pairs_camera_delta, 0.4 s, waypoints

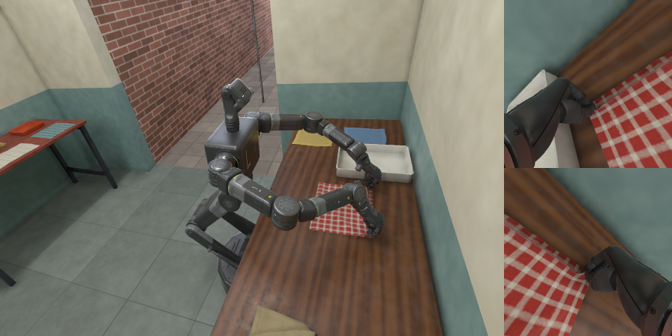R 502 264 1170, -1 81 59, 95 19 -24, 0, tips 16 56 118, 22 59 127, 3 49 122, -12 50 122, -28 51 109. L 592 92 1379, 1 77 64, -95 -19 24, 0, tips 14 -45 124, 22 -51 126, 4 -50 127, -13 -47 122, -27 -49 110. Base. Camera 986, -13 -80 -58

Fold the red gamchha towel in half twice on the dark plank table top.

R: position x=+3 y=+2 z=+0 rotation rx=+0.0 ry=+0.0 rz=+0.1 thumb thumb_x=+4 thumb_y=+15 thumb_z=-10 index index_x=-2 index_y=-23 index_z=-10 middle middle_x=+1 middle_y=-3 middle_z=-1 ring ring_x=+0 ring_y=+0 ring_z=+0 little little_x=+0 little_y=+1 little_z=+0 | L: position x=+4 y=+3 z=+1 rotation rx=+0.0 ry=-0.1 rz=+0.0 thumb thumb_x=+6 thumb_y=-33 thumb_z=-19 index index_x=-4 index_y=+22 index_z=-10 middle middle_x=+0 middle_y=+11 middle_z=-7 ring ring_x=+0 ring_y=+0 ring_z=+0 little little_x=+0 little_y=-1 little_z=+0 | base forward=+0 left=+0 turn_left=+0.0
